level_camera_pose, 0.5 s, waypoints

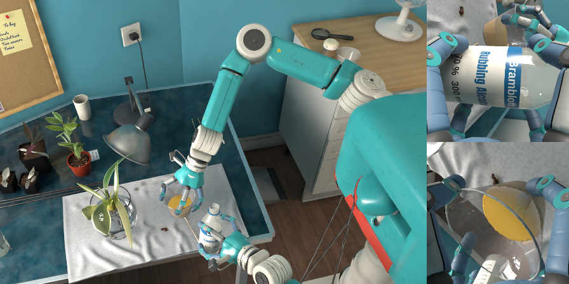R -93 962 691, -39 84 -37, 92 38 -11, 82, tips 0 -49 123, 44 0 123, 0 46 124, -44 0 123. L 3 935 580, -65 29 70, -52 -85 -13, 79, tips 0 47 123, 45 0 123, 0 -45 123, -40 0 123. Camera 1052, 1 72 70, 100 -1 0
R477741423461584463592538489082t500500500i500500500m500500500r500500500 L501734395435529570448415487079t500500500i500500500m500500500r500500500

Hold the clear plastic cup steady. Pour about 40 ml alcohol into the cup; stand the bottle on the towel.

R468748429452584476585537462067t500508500i484500498m500484498r514500499 L508739412436516575441427466065t500493500i483500498m500516498r513500498
